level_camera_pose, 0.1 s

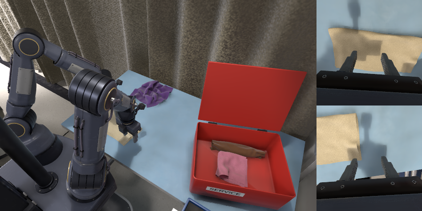R -133 792 563, 0 100 1, 78 1 -62, 56. L -245 799 731, 0 100 0, 78 0 -62, 56. Base. Camera 868, 0 72 70, 100 0 0
R467698391500600501578501438056 L439700433500600500578500438056 B500500500

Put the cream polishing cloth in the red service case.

R469696389500600500578500438056 L444698433500600500578500438056
